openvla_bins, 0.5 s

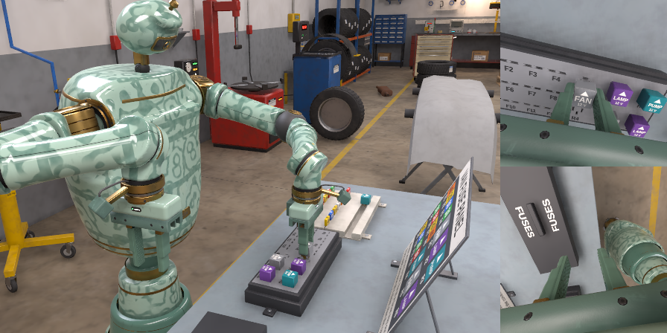R -170 161 772, 2 94 33, -92 -11 37, 40. L 134 190 1075, 3 95 32, -44 30 -85, 27. Base. Camera 618, -3 -95 -32

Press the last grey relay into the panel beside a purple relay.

128 128 128 128 128 128 92 129 133 128 128 128 128 0 128 128 128
